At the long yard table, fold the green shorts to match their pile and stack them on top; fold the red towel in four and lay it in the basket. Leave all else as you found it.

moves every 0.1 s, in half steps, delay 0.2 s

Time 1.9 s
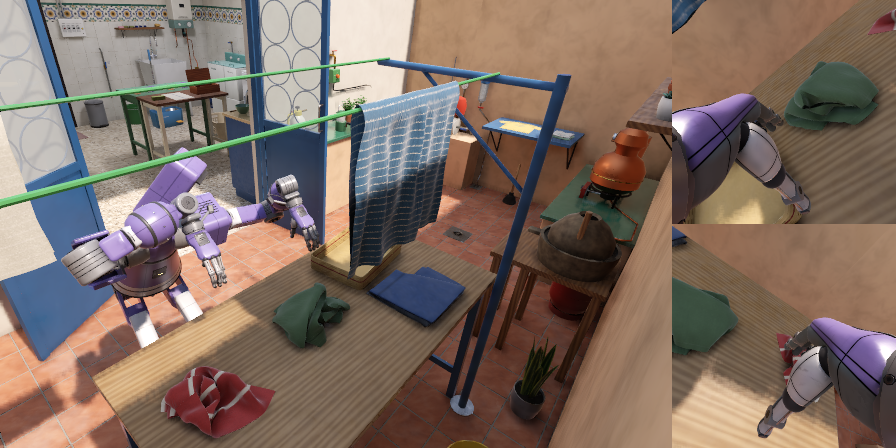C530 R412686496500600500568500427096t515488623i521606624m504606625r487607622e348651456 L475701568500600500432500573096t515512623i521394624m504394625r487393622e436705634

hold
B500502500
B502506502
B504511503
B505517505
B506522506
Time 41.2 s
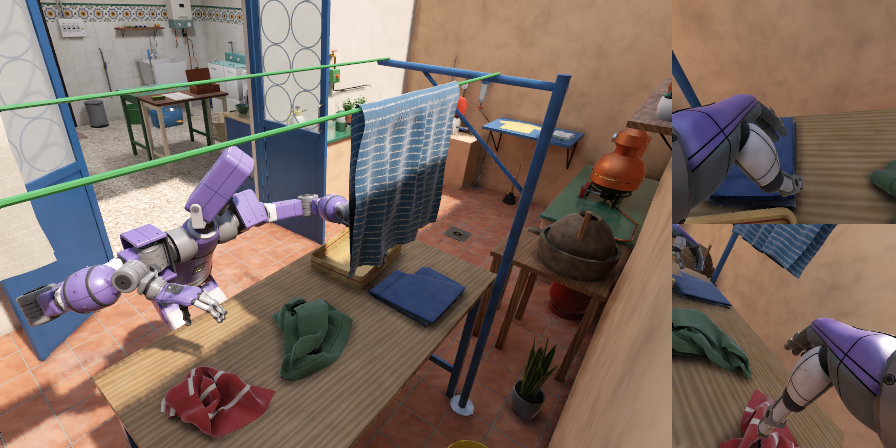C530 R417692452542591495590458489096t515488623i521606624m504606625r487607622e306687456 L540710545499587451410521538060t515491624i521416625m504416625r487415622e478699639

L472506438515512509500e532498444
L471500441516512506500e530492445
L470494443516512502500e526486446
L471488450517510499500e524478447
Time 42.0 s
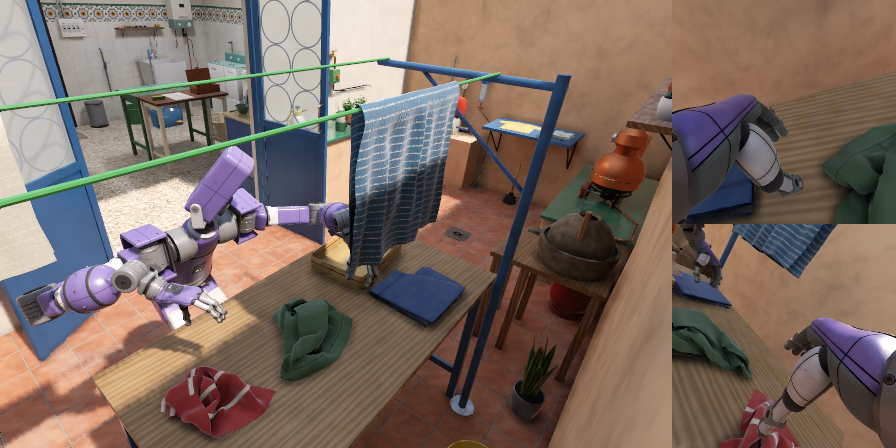C530 R417692452542591495590458489096t515488623i521606624m504606625r487607622e306687456 L528711522487595473415503553060t515491624i521416625m504416625r487415622e490697616

L480474476516504493500e509462461
L485476481516502493500e506464469
L487476486516502491500e504464470
L490478492514502492500e502468475
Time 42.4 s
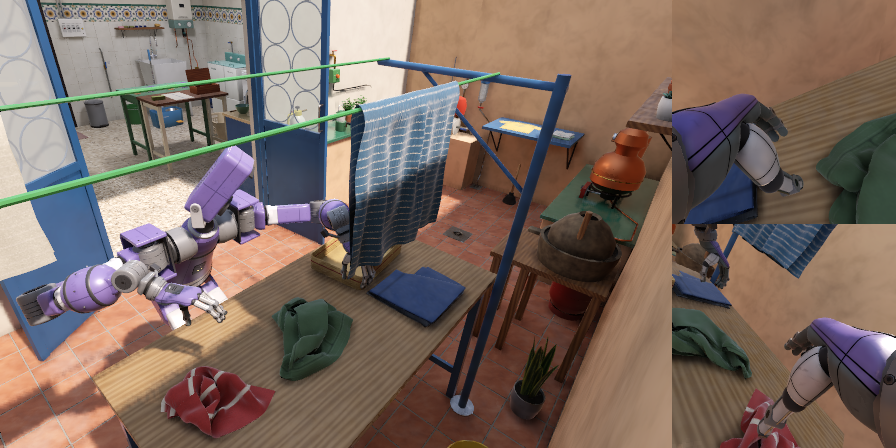C530 R417692452542591495590458489096t515488623i521606624m504606625r487607622e306687456 L523706517491599486417500557060t515491624i521416625m504416625r487415622e493689607

L491480491512502492500e501470478
L495484494510500493500e500476485
L496484495507500492500e501478487
L495488498506500495500e498482490
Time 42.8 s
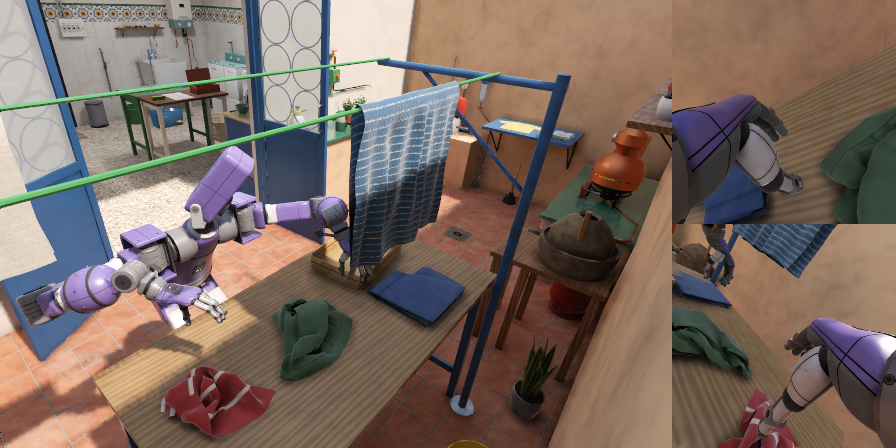C530 R417692452542591495590458489096t515488623i521606624m504606625r487607622e306687456 L522702515496600496418499557060t515491624i521416625m504416625r487415622e493682602

L497492499
L500496500502500499500
L500498500
hold
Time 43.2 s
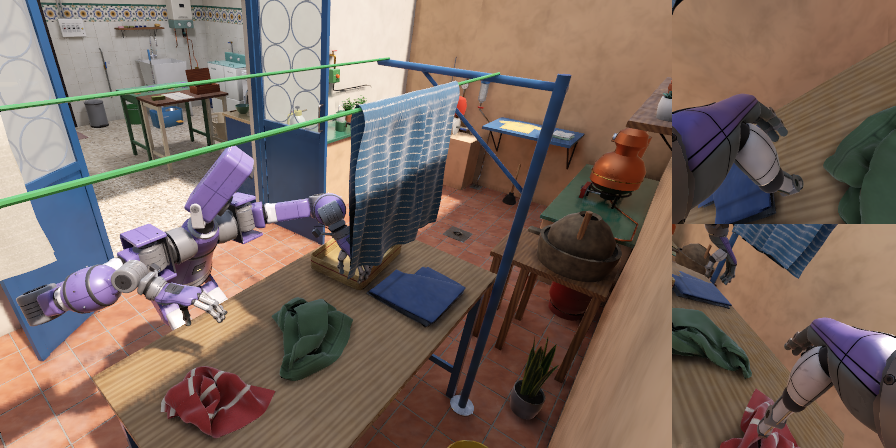C530 R417692452542591495590458489096t515488623i521606624m504606625r487607622e306687456 L521699515500600500418500557060t515491624i521416625m504416625r487415622e493678599

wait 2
R501500502502500499500
R506498508507500497500
R513496518517498494500
R520492530527498492500
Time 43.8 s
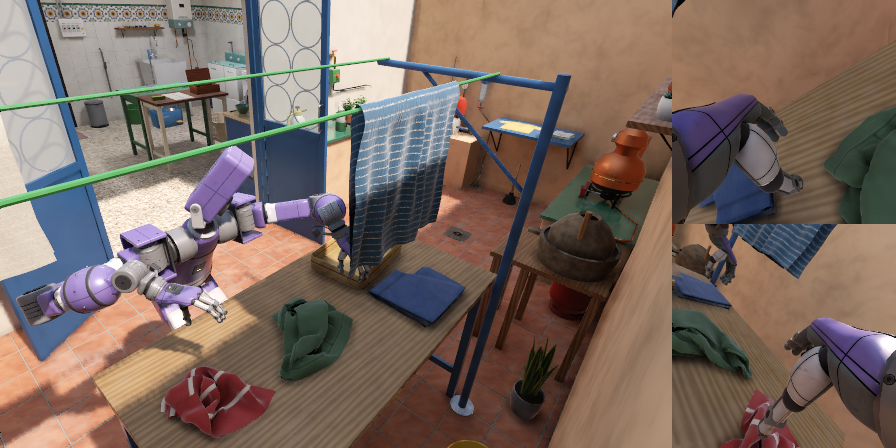C530 R418692452543590496590457489096t515488623i521606624m504606625r487607622e306687456 L521699515500600500418500557060t515491624i521416625m504416625r487415622e493678599

R526488539540498491500
R531482550550496488500
R536474556562496487500
R538468560573498487500
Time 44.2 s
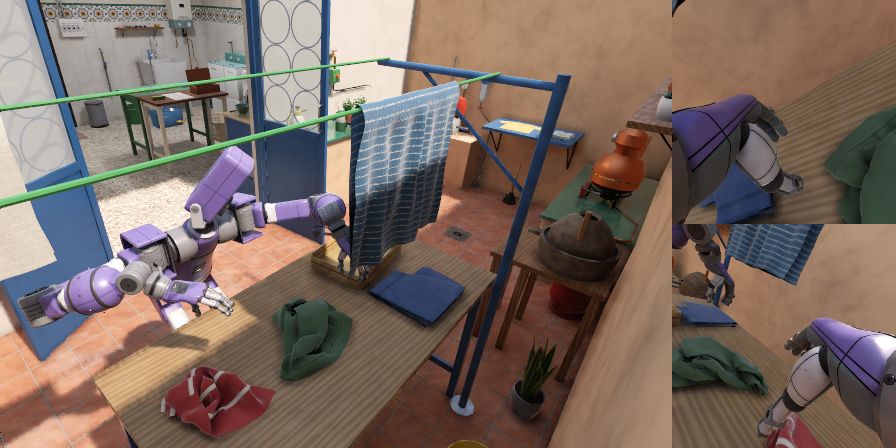C530 R423689460548586518587456480096t515488623i521606624m504606625r487607622e308687454 L521699515500600500418500557060t515491624i521416625m504416625r487415622e493678599

R541458561585498488500
R540448559597498491500
R539440548606498496500
R542436534616498500500e536500482
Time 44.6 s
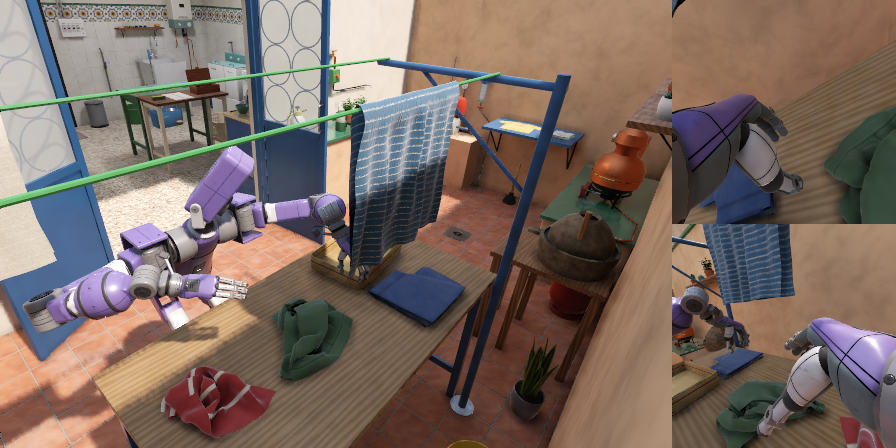C530 R431680475553558562584467458096t515488623i521606624m504606625r487607622e314688451 L521699515500600500418500557060t515491624i521416625m504416625r487415622e493678599

R545434517625498505500
R547438496634498510500
R551450477641498515500 L500502500
R558466454647500519500
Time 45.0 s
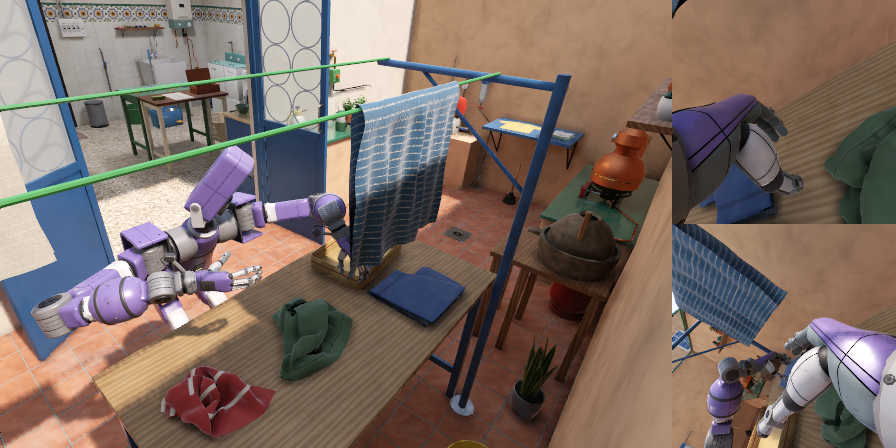C530 R440664482552490585585512449096t515488623i521606624m504606625r487607622e322688447 L521699515500600500418500557060t515491624i521416625m504416625r487415622e493678599

R562482433650500522500
R565498411653502523500
R565518402650506522500
R564542403653510523500e555496490
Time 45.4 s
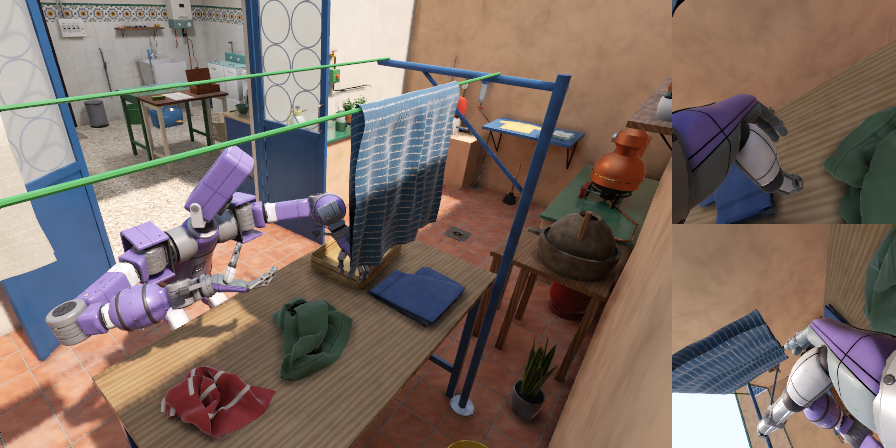C530 R453655469559426533579561495096t515488623i521606624m504606625r487607622e333691444 L521699515500600500418500557060t515491624i521416625m504416625r487415622e493678599

R561570413653512523500e556494492
R553594432646516522500e555498495
R544614452644522522500e551498497
R533624476639528525500e552496498
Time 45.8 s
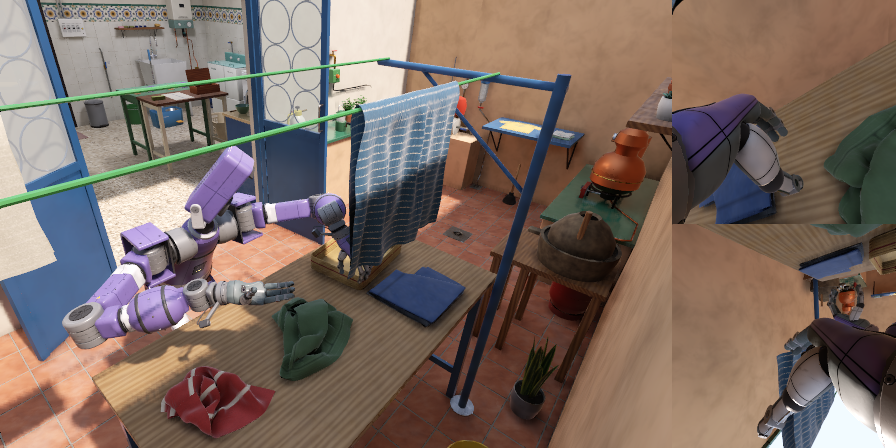C530 R467667446569449449572543554096t515488623i521606624m504606625r487607622e344691441 L521699515500600500418500557060t515491624i521416625m504416625r487415622e493678599

R522624499630532525500e555496501
R511624519620536527500e549498502
R500614535612540528500e546498504
R494590540600542527500e549494506
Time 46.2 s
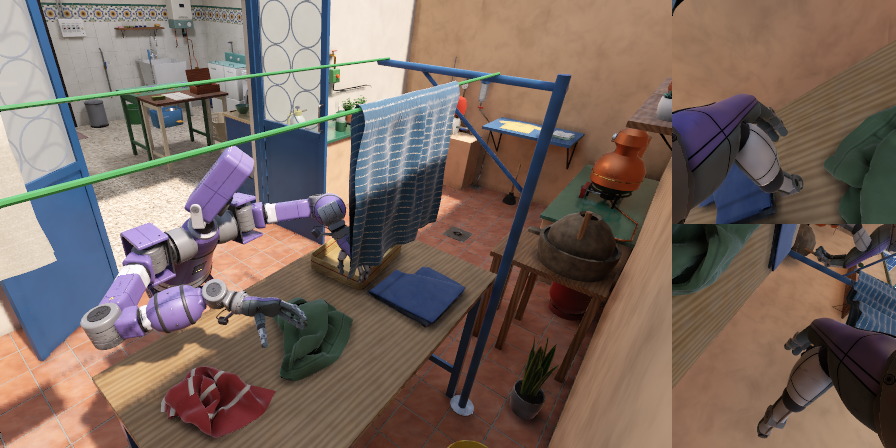C530 R473701442552542425584492554096t515488623i521606624m504606625r487607622e358691441 L521699515500600500418500557060t515491624i521416625m504416625r487415622e493679599

R493556532586544525500e540486506
R496520520572544522500e538476507
R499492513560540517500e532470507
R500482515552534514500e530472508
